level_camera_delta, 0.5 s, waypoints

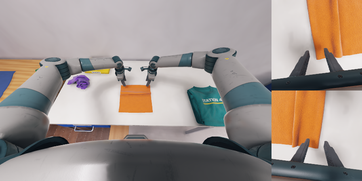R 111 693 530, -11 99 6, 2 -6 100, 50. L -107 694 532, 10 99 6, 0 7 -100, 51. Base. Head 0 57. Camera 1567, 0 84 54, 100 0 0

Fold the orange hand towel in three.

R500552510482499500490 L501551508481502500489 B500500500 E500500
